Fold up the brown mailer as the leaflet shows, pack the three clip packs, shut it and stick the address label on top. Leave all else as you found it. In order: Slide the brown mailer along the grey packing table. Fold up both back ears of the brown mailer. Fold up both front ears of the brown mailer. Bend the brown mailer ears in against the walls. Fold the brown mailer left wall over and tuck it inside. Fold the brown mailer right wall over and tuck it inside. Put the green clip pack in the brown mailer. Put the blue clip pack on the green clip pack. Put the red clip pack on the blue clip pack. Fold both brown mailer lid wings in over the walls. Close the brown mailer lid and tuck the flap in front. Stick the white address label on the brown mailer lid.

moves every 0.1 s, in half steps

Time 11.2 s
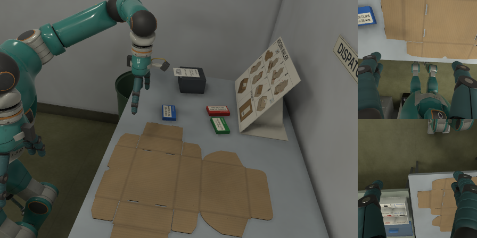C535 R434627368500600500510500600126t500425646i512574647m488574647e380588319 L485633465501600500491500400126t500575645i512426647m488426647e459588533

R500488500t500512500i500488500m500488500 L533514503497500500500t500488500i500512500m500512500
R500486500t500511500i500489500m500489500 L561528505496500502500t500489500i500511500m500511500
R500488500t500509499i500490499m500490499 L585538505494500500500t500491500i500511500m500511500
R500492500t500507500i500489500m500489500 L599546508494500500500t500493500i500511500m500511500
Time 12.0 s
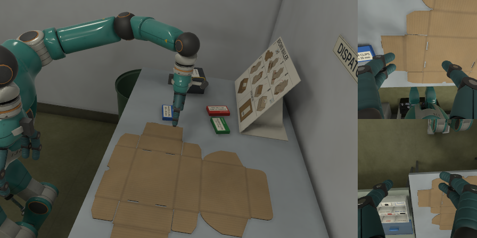C535 R433624368500600499510500600084t500445646i512547646m488547646e379585321 L519648467499600493491492401085t500555646i512453647m488453647e467601523

Rt500508499i500488487m500488487 L544520503t500492499i500512488m500512488
R500500500t500508498i500488486m500488486 L521510501499500499500t500491498i500512486m500512486
Rt500509494i500496493m500496493 L506502500t500491494i500504493m500504493
Rt500509491i500496495m500496495 Lt500491491i500503494m500503494
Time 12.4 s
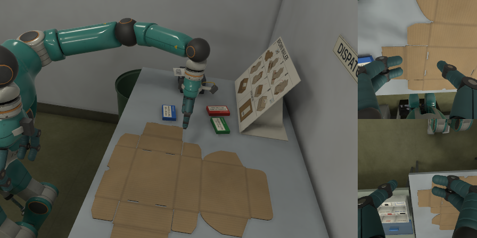C535 R434624368500600500510500600060t500456643i512532633m488532633e379585321 L525651468499600491491491401060t500544644i512468633m488468633e468604519

Rt500511488 Lt500490488i500502497m500502497
Rt500511493i500499499m500499499 Lt500489491i500501499m500501499
Rt500510499i500493497m500493497 Lt500489499i500506498m500506498
Rt500499500i500499500m500499500 Lt500501500i500501500m500501500
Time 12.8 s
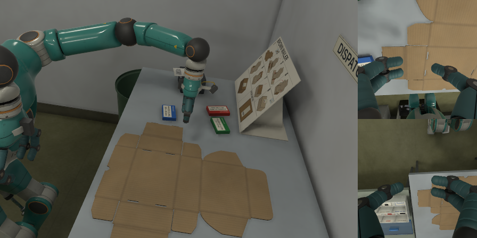C535 R434624368500600500510500600044t500469633i512530631m488530631e379585321 L525651468499600491491491401045t500531633i512469631m488469631e468603519

Rt500499496i500501500m500501500 Lt500501497
R504500498503496500500t500499497i500501500m500501500 Lt500501498i500501500m500501500
R508500497506492500500t500499498i500502500m500502500 Lt500494497i500506498m500506498
R511500494507490498500t500500498e501512493 Lt500501500i500499500m500499500
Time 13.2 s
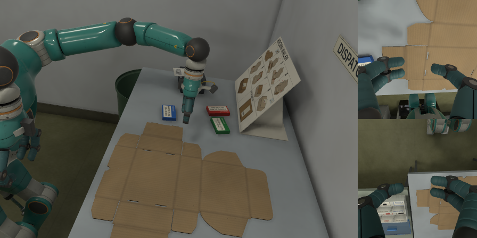C535 R434624367500600502507498600044t500468631i512529630m488529630e379587320 L525651468499600491491491401042t500531631i512472630m488472630e468603519

R514502494510488498500t500500499e501514493 Lt500501498e499492501
R518500492513482498500e504518490
R522502491514478497500e507522487
R528504490517476494500e511528485
